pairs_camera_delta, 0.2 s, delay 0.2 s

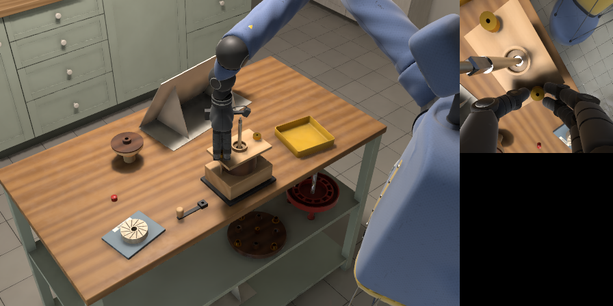R -27 -9 1720, -2 76 65, 5 65 -76, 25, tips 0 -24 176, 15 23 178, -15 23 177. Camera 2122, 1 -76 -64

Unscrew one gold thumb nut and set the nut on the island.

position x=+2 y=+1 z=+0 rotation rx=-0.6 ry=+26.3 rz=+22.1 grip=-7 thumb thumb_x=+0 thumb_y=+5 thumb_z=-1 index index_x=+0 index_y=-3 index_z=+0 middle middle_x=+0 middle_y=-3 middle_z=+0
